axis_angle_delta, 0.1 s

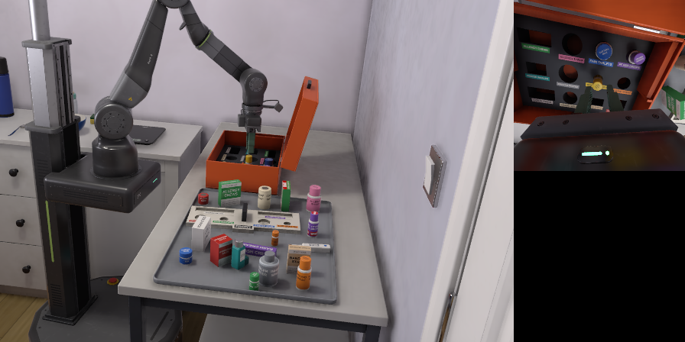R 479 145 942, 0 0 -100, 36 -93 0, 27. Camera 800 -1412 1511, -17 91 -38, 98 21 6

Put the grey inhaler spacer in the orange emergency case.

position: 0.8 -2.7 4.2; rotation: 0.33 0.18 -0.93 0.1; gripper: 5.0
